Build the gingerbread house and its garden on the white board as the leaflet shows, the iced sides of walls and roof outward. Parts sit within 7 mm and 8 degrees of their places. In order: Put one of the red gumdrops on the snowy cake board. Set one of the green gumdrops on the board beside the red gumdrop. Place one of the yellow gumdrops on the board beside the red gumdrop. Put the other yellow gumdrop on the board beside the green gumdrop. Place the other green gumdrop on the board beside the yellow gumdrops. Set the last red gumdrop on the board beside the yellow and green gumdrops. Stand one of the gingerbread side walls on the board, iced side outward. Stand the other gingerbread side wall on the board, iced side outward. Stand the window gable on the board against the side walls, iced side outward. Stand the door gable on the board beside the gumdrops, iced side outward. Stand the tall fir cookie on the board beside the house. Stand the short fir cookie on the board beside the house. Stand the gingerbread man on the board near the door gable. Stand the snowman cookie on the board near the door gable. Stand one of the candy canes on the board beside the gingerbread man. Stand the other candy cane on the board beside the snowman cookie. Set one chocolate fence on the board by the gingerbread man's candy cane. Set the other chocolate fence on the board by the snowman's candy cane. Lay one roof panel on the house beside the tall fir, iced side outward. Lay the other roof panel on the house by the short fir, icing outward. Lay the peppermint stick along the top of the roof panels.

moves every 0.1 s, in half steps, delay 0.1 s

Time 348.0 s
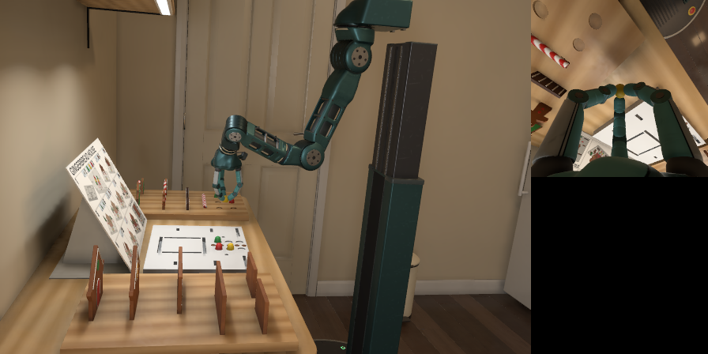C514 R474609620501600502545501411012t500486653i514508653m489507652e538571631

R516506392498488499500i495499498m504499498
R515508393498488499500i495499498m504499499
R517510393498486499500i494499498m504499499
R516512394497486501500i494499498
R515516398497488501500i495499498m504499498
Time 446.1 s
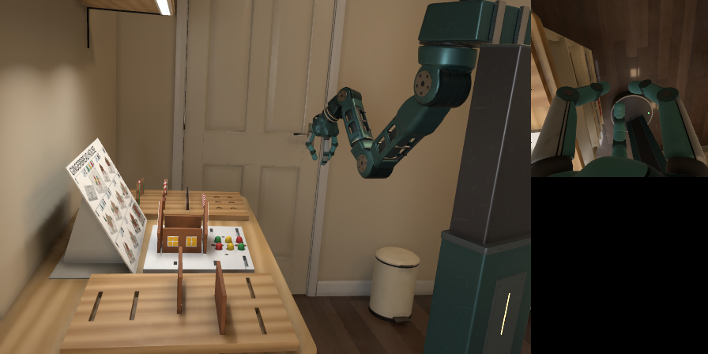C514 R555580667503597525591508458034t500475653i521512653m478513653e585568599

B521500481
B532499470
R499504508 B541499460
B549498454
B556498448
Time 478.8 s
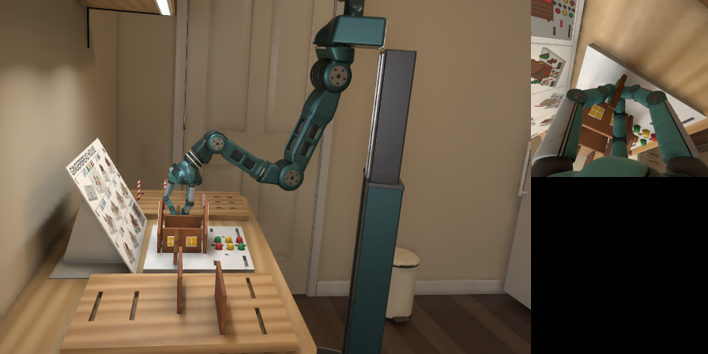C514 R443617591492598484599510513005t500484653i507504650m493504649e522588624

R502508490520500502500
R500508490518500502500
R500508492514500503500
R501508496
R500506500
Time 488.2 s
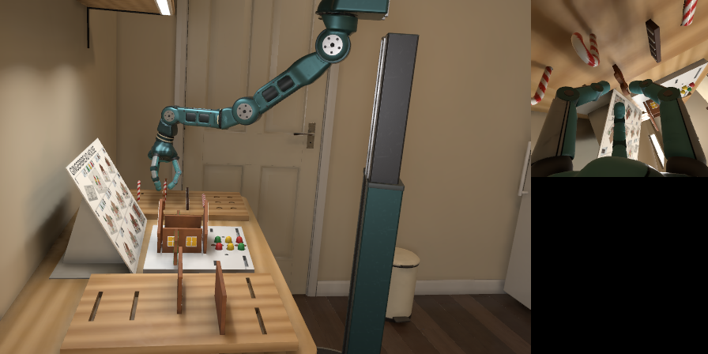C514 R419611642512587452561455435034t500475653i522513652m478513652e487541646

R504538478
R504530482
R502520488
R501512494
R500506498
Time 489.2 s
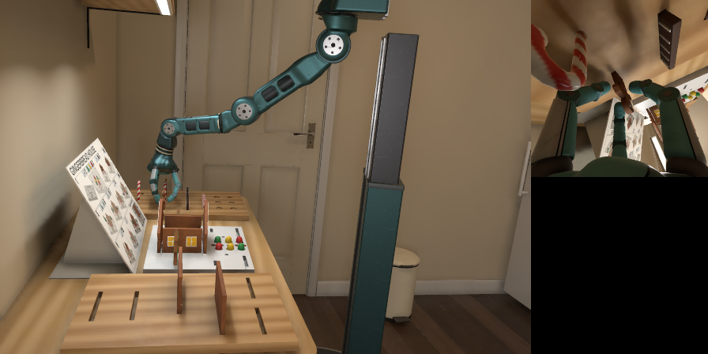C514 R419618637512587452561456435030t500477653i520512652m479512652e486540644

Rt500505500i496498500m504497500
Rt500505500i496498500m504497500
Rt500505500i496498500m504497500
Rt500505500i496497500m504497500
Rt500505500i496497500m505497500
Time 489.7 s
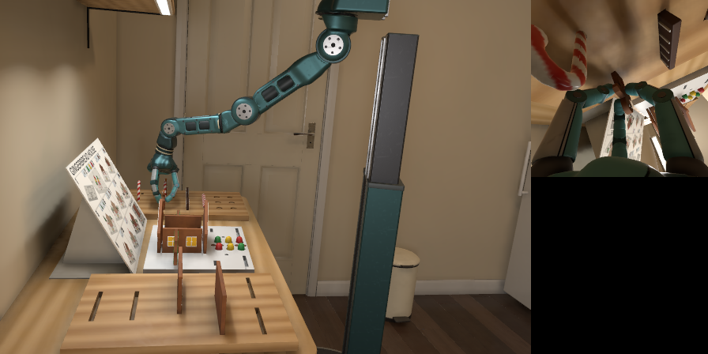C514 R419618637512587452561456435016t500485653i515509653m485508653e486540644

Rt500505500i495497500m505497500
Rt500501500i499500500m505497500
Rm505497499
Rm506497499
Rm506497499
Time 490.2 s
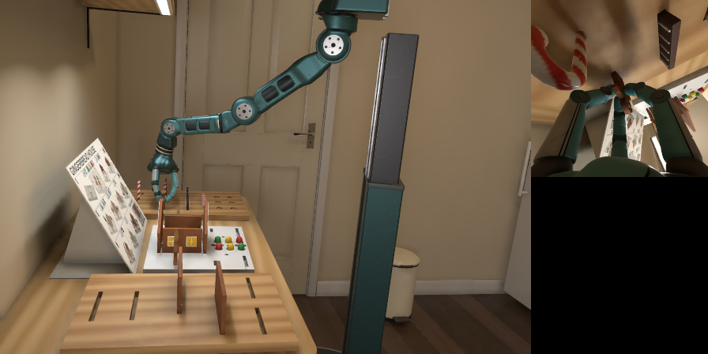C514 R419618637512587452561456435010t500487653i515508653m491505653e486540644

Rt500503499i495497498m503498498
Rt500507497i490494495m508496495
Rt500510495i485491492m512493492
Rt500510495i484491491m513492491
hold
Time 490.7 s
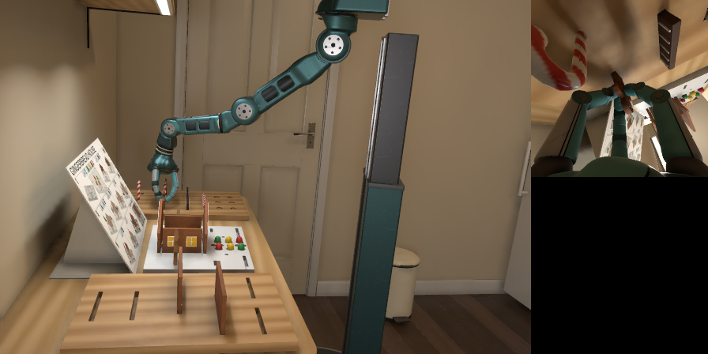C514 R419618637512587452561455435005t500492651i514508653m493504652e486540644

hold
R500486500
R500474500
R503470496
R508472489498500500500
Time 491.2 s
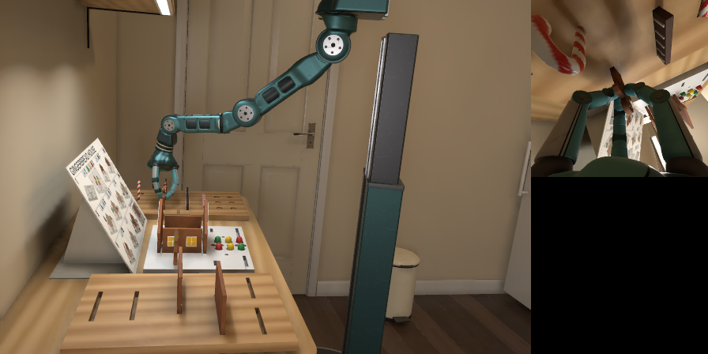C514 R420614637511587452561456435004t500492651i514508653m494504652e488543644

R525474468495498497500
R541478447491498496500
R556480432491500496500
R568482426491500496500
R572486425489500496500
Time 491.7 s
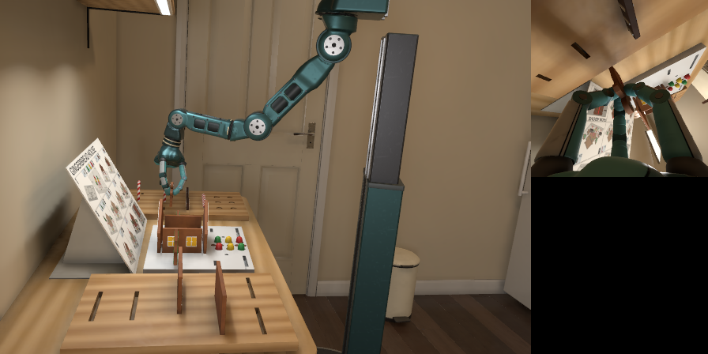C514 R432608622514583446560450438004t500492651i514508653m494504652e501555638

R574492427489500496500
R577498430490498498500
R577504432490498498500
R576508436490500498500
R571510443492500498500
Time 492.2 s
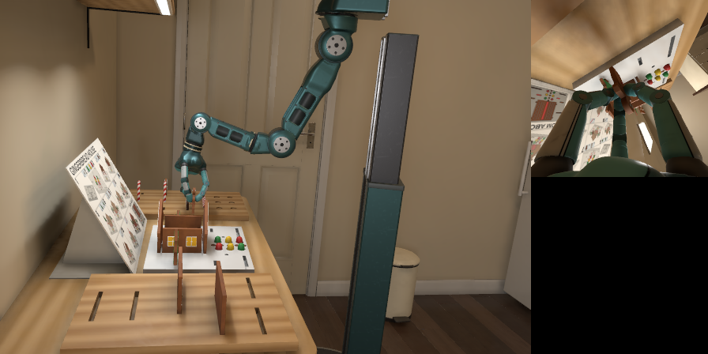C514 R453607603515578439560444443004t500492651i514508653m494504652e519565632

R558512453494500499500
R546512464496500499500
R531508478496500499500
R517504487
R507502495
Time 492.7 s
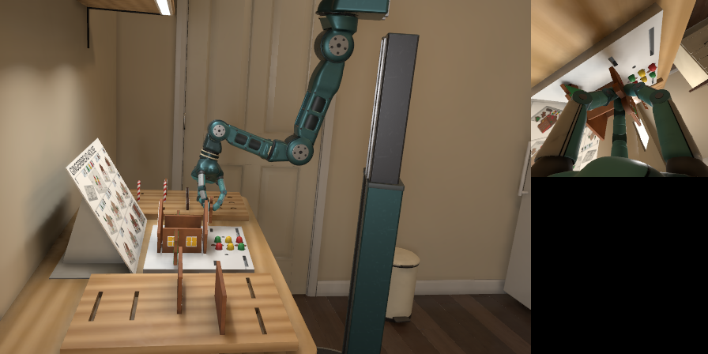C514 R464610594515576436559442445004t500492651i514508653m494504652e530568631

hold
hold
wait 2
R500504500
R500508498500500498500
R500510498
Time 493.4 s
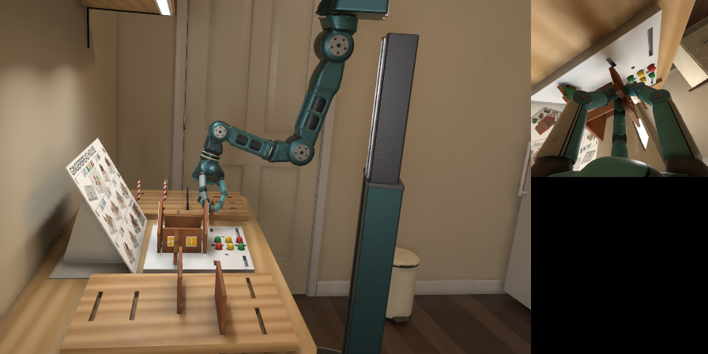C514 R465611594516575436559441445004t500492651i514508653m494504652e530568631

R500510498502498498500
R500510498
R500512500
R500512500
R500510500
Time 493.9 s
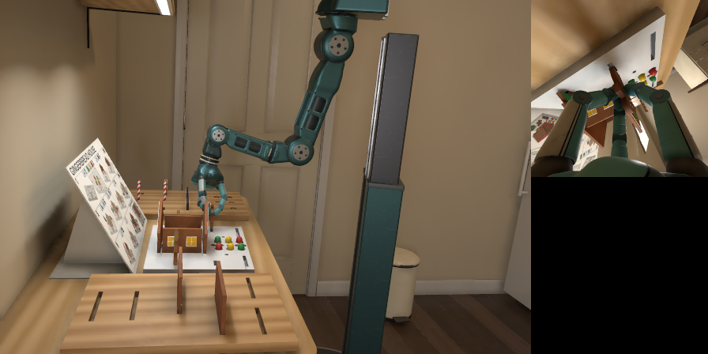C514 R465614594517576437559441445004t500492651i514508653m494504652e530568631

R500508500
R502506502
R501504504
R500504500508500502500
R499504494516500503500
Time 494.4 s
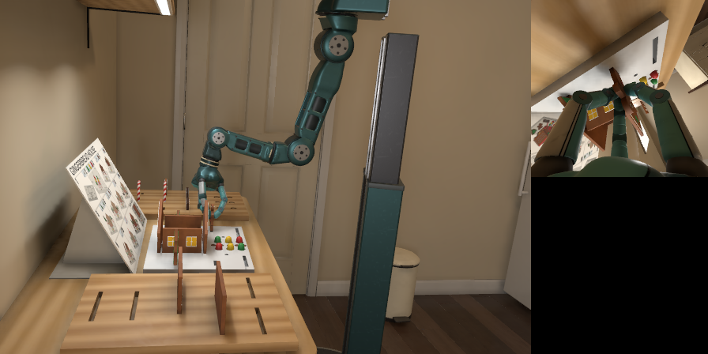C514 R465616594517577439559443443004t500492651i514508653m494504652e530568631

R500504490520500504500
R502506490518500502500
R502506490516500501500
R502506492514500503500
R501508496
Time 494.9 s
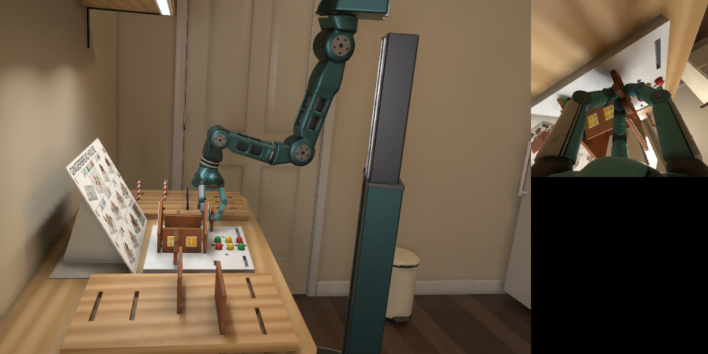C514 R465617592514587452560454435004t500492651i514508653m494504652e530568628

hold
R500504500
hold
hold
Rt500507496
Rt500503497i488493493m508496494
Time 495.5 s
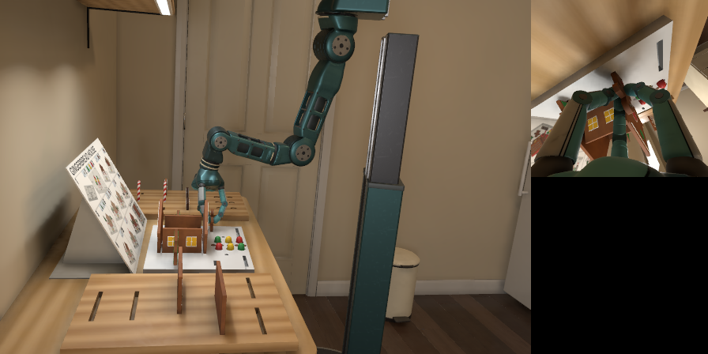C514 R465618592514587453561454435004t500492651i514508653m494504651e530568628

Rt500495500i497498497m497501499
Rt500487501i504502499m489506500
Rt500486502i506503500m487507501
Rt500489502m487507502
Rt500496501m494503502
Rm499501501
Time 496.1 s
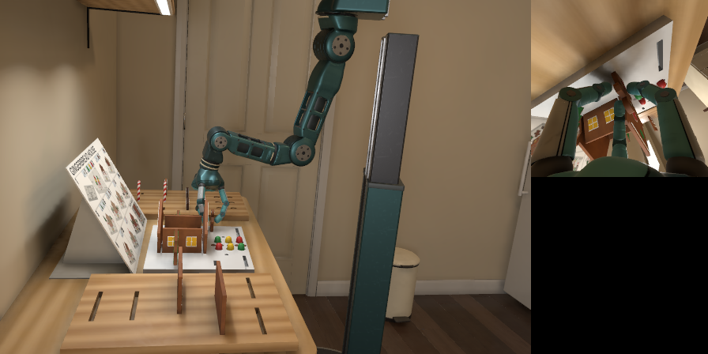C514 R465618592514587453561454435029t500477653i519511653m480512652e530568628

Rt500501500
hold
hold
hold
hold
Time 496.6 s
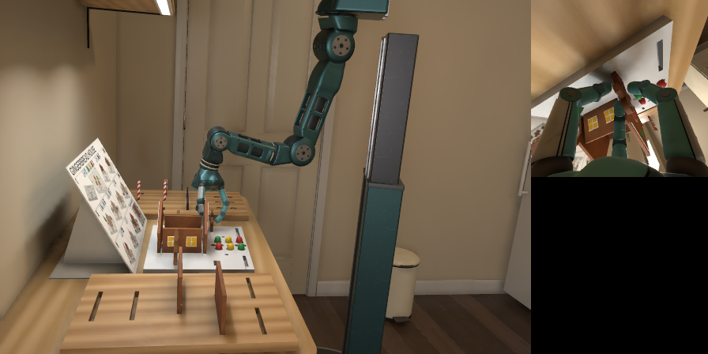C514 R465618592514587453561454435028t500478653i520511653m480511653e530568628

hold
hold
hold
hold
hold
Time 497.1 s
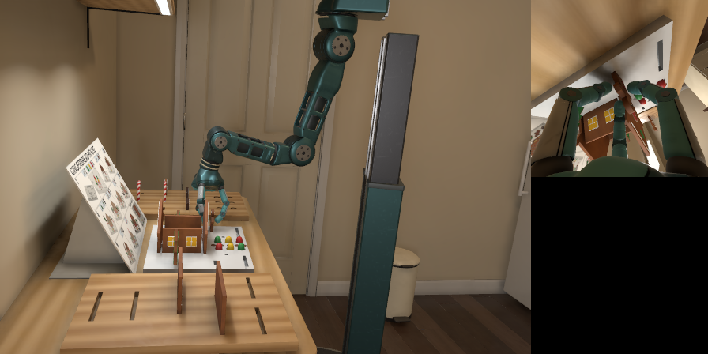C514 R465618592514587453561454435028t500478653i520511653m480511653e530568628

hold
hold
hold
hold
R498484508
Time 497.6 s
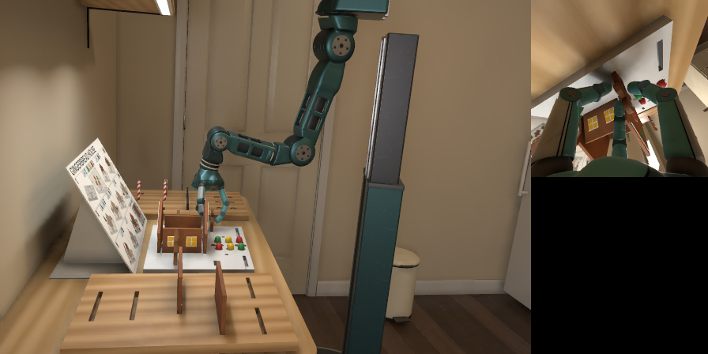C514 R465618592514587453561454435028t500478653i520511653m480511653e530568628

R498468518t500498500i502501500m498501500
R497460524t500497500
R497458524i502501500
R495460524498504498500
R493466523495514495500
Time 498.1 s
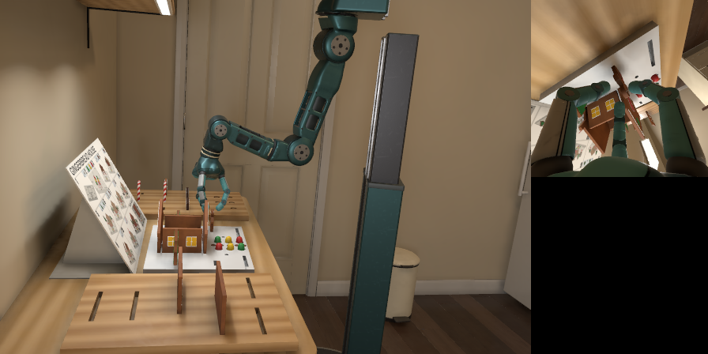C514 R464608598514587452559454434033t500475653i522512653m479512653e528568629

R488478528489532492500
R484488531482552488500
R478492536476564485500
R476494540477568483500
R476496540477568483500
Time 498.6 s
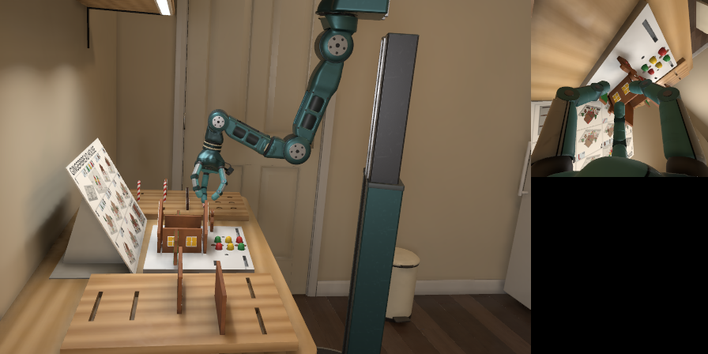C514 R459604606496576435518437424033t500475653i522513653m479512653e528568633

R474498540475570483500
R474498540475570483500
R474496540477570483500
R473496542477570483500
R473498542475568483500
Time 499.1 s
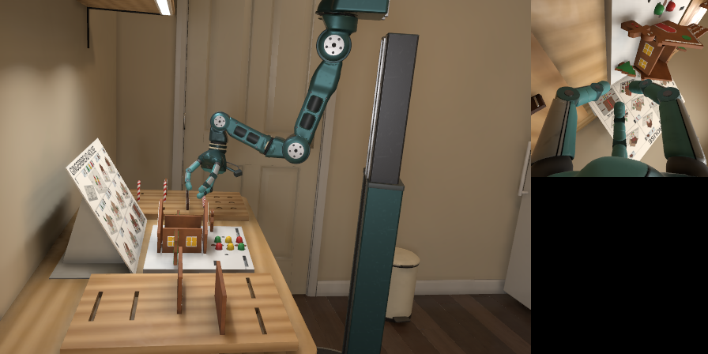C514 R451602617461564433461423449033t500475653i522513653m479512653e529568638

R471498541475568483500
R469496541475570483500
R471496541475570481500
R471496543475570481500
R471494543475570483500
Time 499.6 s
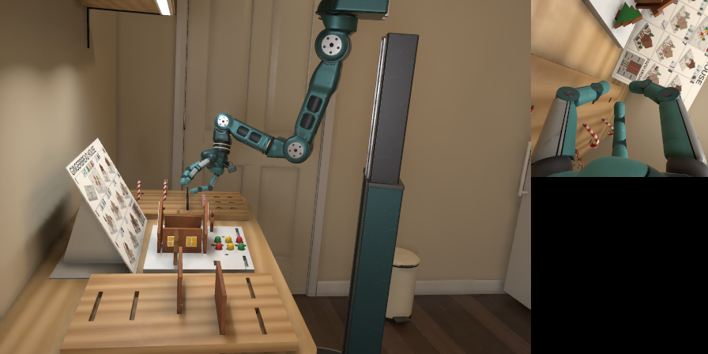C514 R442601629434559454432427505033t500475653i522513653m479512653e530568640

R471494543473570482500
R471494543473568480500
R469494545473568480500
R471494543473568480500
R471494543473568480500
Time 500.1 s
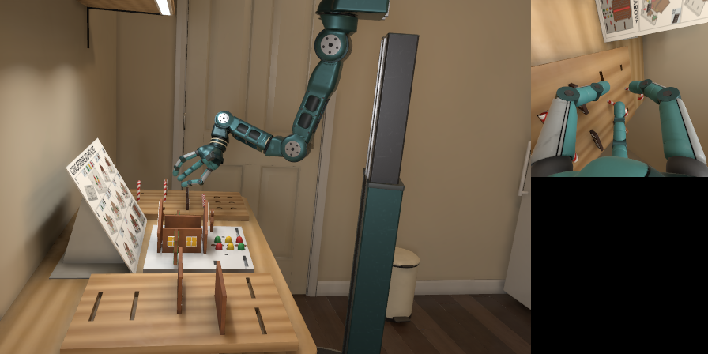C514 R433600642425565486443448564033t500475653i522513653m479512653e528567642

R471492545471570482500
R473492546471570482500
R473492546471568480500
R473492546471568480500
R473492546471568482500
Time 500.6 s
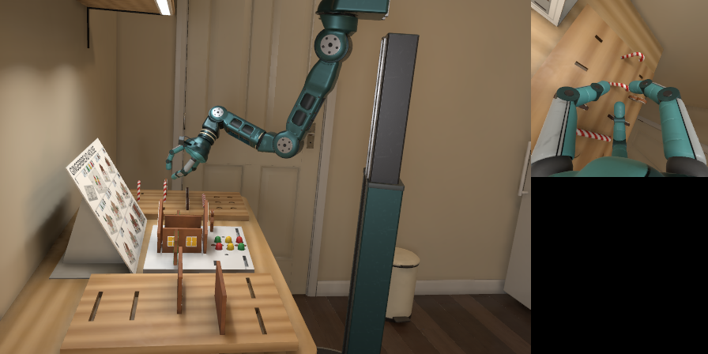C514 R426598655439578513491477597033t500475653i522513653m479512653e520565645

R475494546471568482500
R475496546471568482500
R477498544471568482500
R479502543471566482500
R479508545471566482500
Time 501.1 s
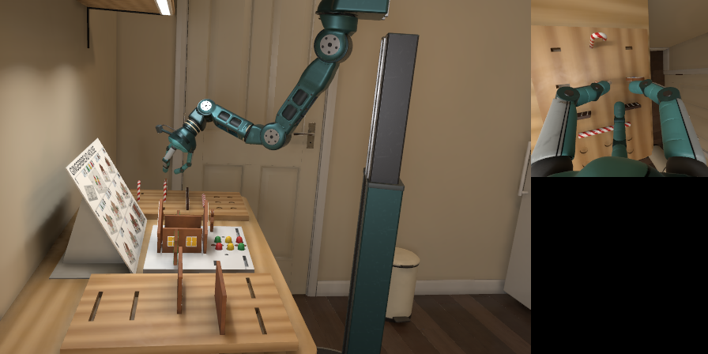C514 R420598668466592520551500586033t500475653i522513653m479512653e509559650

R481514545471568482500
R484518542471568482500
R486520538473564484500
R489522535474560487500
R493520527480550490500
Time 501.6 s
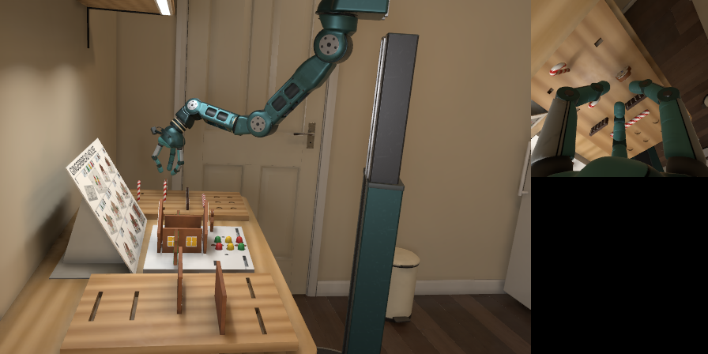C514 R416603679491599507592506539033t500475653i522513653m479512653e498549656

R494516519485540491500
R496512511489526494500
R499506506495516497500
R500502502498508500500
hold
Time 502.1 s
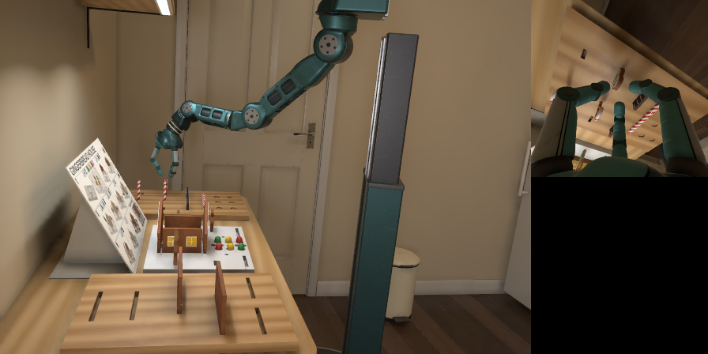C514 R415606682497600499599503517033t500475653i522513653m479512653e495545659

hold
hold
hold
R502516502
R504532503
R502542502
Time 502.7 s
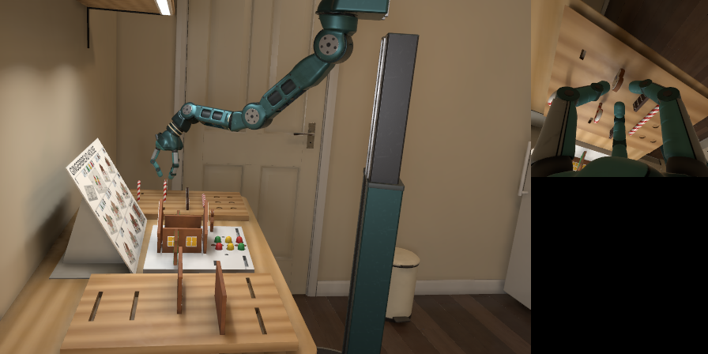C514 R415610682497600499599503517033t500475653i522513653m479512653e495545659

R500544500
R500540500
R500534500
R500524500
R500514500
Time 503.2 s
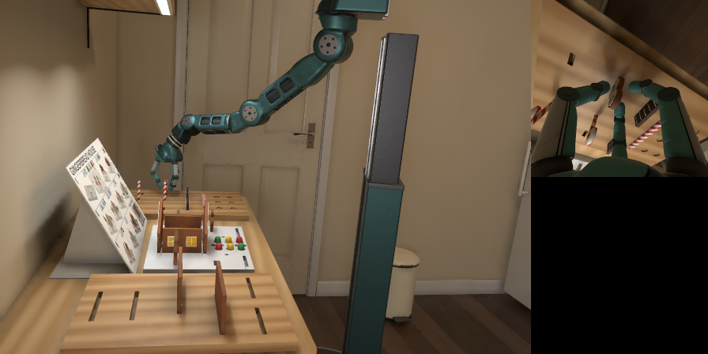C514 R415620682497600499599503517033t500475653i522513653m479512653e493543660

hold
hold
R500500500
Rt500506500i495497500m505497500
hold
Rt500506500i495497500m505497500
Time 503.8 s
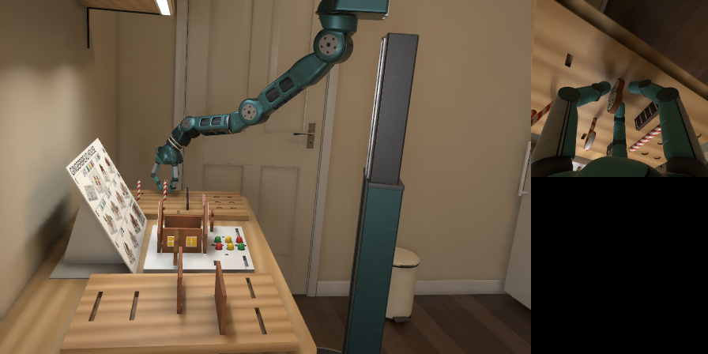C514 R415620682497600499599504517026t500479653i519511653m482511653e492542660

Rt500506500i495497500m505497500
Rt500505500i495497500m505497500
Rt500506500i495497500m505497500
Rt500506500i495497500m506497500
Rt500500499i495497499m502499499
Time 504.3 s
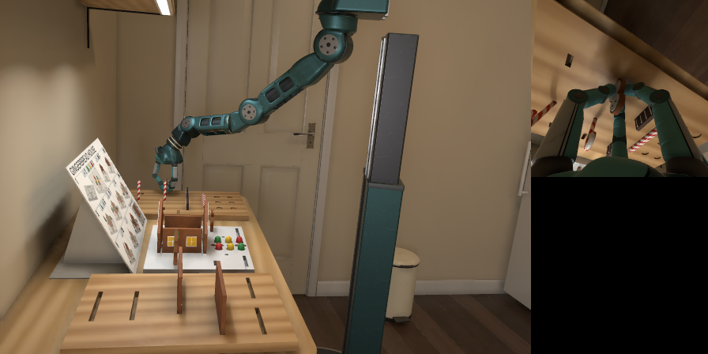C514 R415620682496600499599504517012t500486654i513507653m488507654e492542660

Ri494496499
Ri493496499
Rt500507498i497498498m505497498
Rt500512496i493496495m511494495
Rt500515494i489493492m514492492
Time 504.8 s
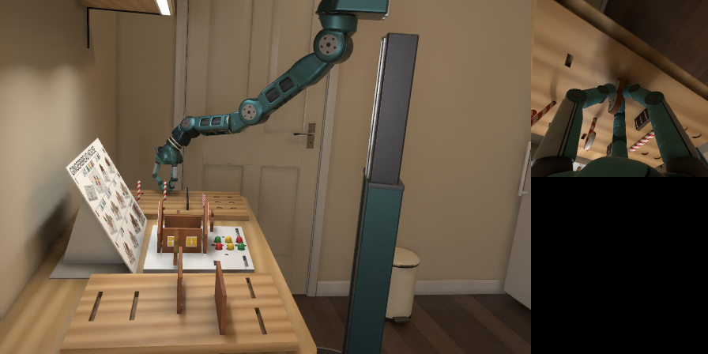C514 R415620682497600499599504517007t500485653i509505653m491505652e492542660

Ri488493492
Ri489493493
Ri490493493m510493494
Ri491493493m510493494
Ri491493493m509493494
Ri492493494m509493494
R500492500i492493494m509493494
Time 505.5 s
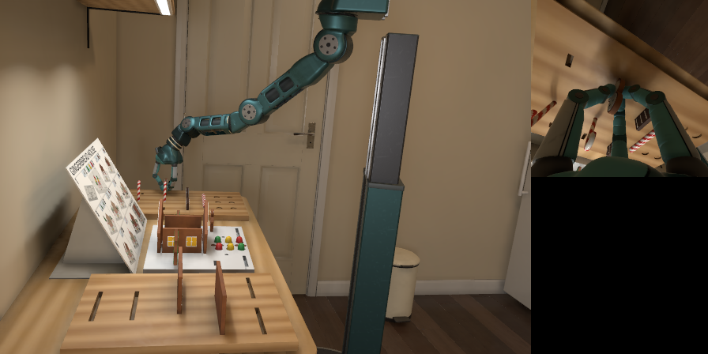C514 R415620682496600499599504517004t500485653i507504651m493504651e492542660

R502480500i492492494m509492494
R500470500502498500500t500514493i492492495m509492494
R500468500506494501500i493492495m508492494
R495466495516482503500i493492495m508492494
R491462486529466506500i489493493m512493493
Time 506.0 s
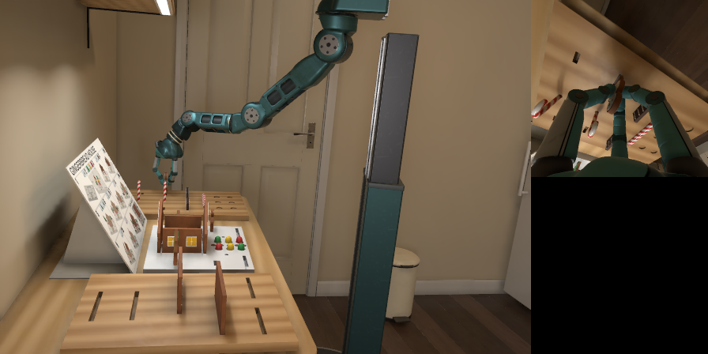C514 R415613682495600505597504524004t500485653i507504651m493504651e495546658

R485456475543452509500
R483450462553442511500
R486448448556440513500
R492452439558438514500
R502460431558438514500
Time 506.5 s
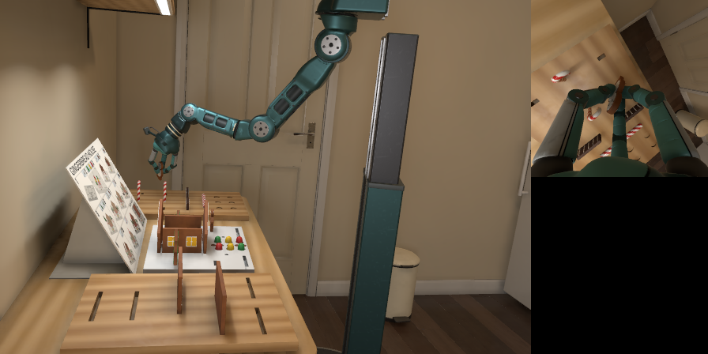C514 R411599671471585543572490569004t500485653i507504651m493504651e504556645

R509470424559438512500
R518480418559438512500
R525484413559436512500
R532488411559436512500
R534490411559438512500
